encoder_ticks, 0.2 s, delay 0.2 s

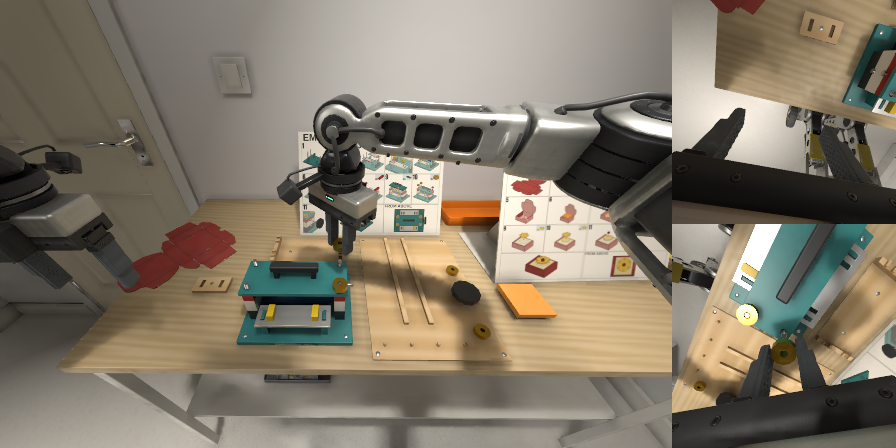R joints 101 15 -92 89 -80 91 -60, 438 -8 157, 0 0 -100, 72 70 0, 27. L joints 105 81 -85 123 102 -105 44, 328 335 191, 0 0 -100, 1 -100 0, 87. Torso joints 356. Base. Head 0 37. Camera 127 0 437, 80 0 -61, 0 -100 0
3196,2216,996,3057,1143,3079,1360,27,3239,2970,1077,3448,3214,859,2550,87,356,0,0,2048,2047,2472

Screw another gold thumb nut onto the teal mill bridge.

3172,2218,980,3066,1120,3056,1365,0,3239,2970,1077,3448,3214,859,2550,87,356,0,0,2048,2046,2472
